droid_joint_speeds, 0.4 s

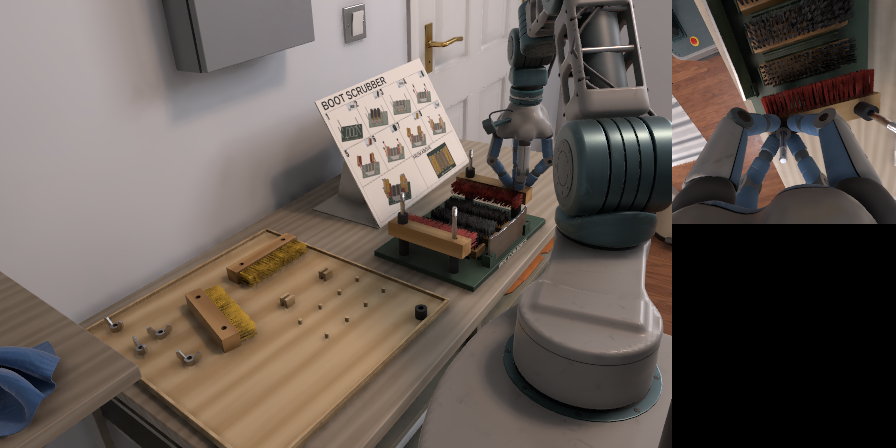R joints 79 -23 36 90 -1 54 8, 339 -522 102, 1 0 -100, 45 -89 0, 19, tips 0 -20 157, 20 0 157, 0 18 157, -19 0 157. Torso joints 579. Base. Camera -45 499 584, 58 -67 -47, -78 -62 -8

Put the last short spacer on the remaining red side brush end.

[0.00, 0.01, -0.04, -0.01, 0.00, 0.05, 0.00, 0.84, 0.000, 0.000, 0.000, 0.000, 0.000, 0.000, 0.000, 0.005, 0.000, -0.005, 0.000, 0.000, 0.000, 0.000, 0.000, 0.000]
